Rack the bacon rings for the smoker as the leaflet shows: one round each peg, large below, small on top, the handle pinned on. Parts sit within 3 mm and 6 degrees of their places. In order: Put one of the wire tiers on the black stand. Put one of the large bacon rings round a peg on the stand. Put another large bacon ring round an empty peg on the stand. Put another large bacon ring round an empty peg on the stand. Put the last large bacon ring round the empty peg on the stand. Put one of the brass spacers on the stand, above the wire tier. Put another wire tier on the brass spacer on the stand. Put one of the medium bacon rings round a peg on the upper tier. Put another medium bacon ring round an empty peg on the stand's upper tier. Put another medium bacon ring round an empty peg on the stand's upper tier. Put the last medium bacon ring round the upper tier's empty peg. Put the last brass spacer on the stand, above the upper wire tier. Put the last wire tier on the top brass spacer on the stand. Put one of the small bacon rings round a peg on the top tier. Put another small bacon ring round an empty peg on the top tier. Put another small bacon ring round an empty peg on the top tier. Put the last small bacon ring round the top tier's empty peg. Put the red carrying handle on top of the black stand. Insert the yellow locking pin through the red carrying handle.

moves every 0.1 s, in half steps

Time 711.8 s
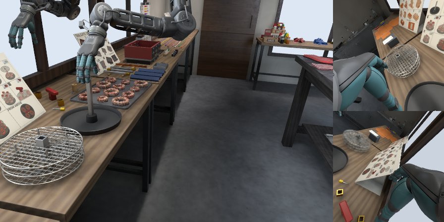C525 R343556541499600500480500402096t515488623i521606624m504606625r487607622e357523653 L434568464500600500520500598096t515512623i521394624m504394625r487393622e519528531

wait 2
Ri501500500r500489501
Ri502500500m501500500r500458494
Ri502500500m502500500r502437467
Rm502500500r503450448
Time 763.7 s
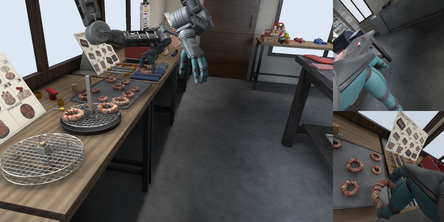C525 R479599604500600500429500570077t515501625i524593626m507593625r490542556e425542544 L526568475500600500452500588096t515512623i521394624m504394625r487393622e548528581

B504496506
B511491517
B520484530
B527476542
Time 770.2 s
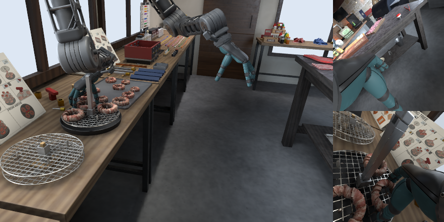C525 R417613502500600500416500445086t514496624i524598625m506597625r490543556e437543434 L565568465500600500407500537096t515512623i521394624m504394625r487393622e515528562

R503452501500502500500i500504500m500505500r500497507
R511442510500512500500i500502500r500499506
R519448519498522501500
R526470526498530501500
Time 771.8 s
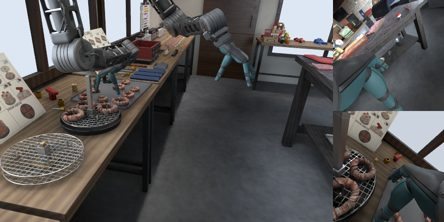C525 R437605524500600500404500528096t515491624i524602626m506603625r490540566e431545439 L565568465500600500407500537096t515512623i521394624m504394625r487393622e515528562

R530506531500536500500
R531506533500536500500
R531506533500536500500
R531504533500536500500
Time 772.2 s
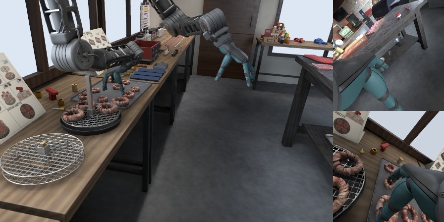C525 R444606530499600499414500552096t515491624i524602626m506603625r490540566e429545443 L565568465500600500407500537096t515512623i521394624m504394625r487393622e515528562

R530504531502536499500
R531506530502538499500
R530506531500538500500
R531508533500536500500
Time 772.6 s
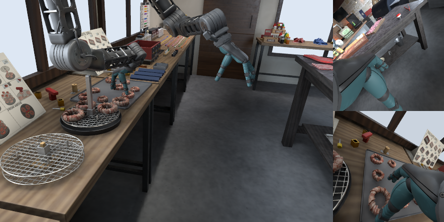C525 R450607536499600499431500573096t515491624i524602626m506603625r490540566e427546446 L565568465500600500407500537096t515512623i521394624m504394625r487393622e515528562

R527512530500532500500
R520524520499524498500
R511532510501512497500
R502526503502504499500
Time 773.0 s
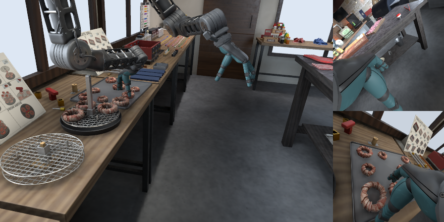C525 R454612541500600499445501583096t515491624i524602626m506603625r490540566e426546449 L565568465500600500407500537096t515512623i521394624m504394625r487393622e515528562

R500510500
hold
hold
hold
hold
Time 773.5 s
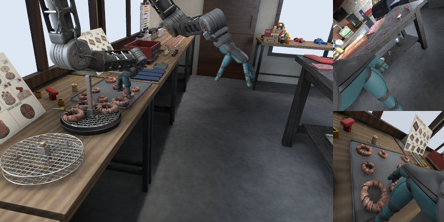C525 R454613541500600500445500584096t515491624i524602626m506603625r490540566e425546449 L565568465500600500407500537096t515512623i521394624m504394625r487393622e515528562

R490510495
R481520489
R474532486500502500500
R478536488
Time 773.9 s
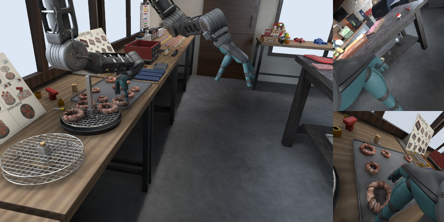C525 R450618539500600500446500584096t515491624i524602626m506603625r490540566e423546448 L565568465500600500407500537096t515512623i521394624m504394625r487393622e515528562

R486534493
R494528499
R500516500
hold
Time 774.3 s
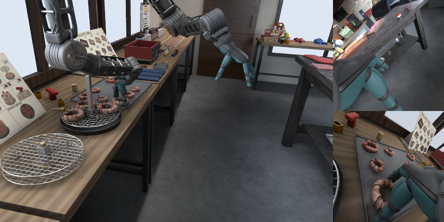C525 R449623538500600500446500584096t515491624i524602626m506603625r490540566e422546448 L565568465500600500407500537096t515512623i521394624m504394625r487393622e515528562

hold
hold
Rt500507501i500497500m500494500
Rt500513501i500490500m500488500
Rt500512500m500488500
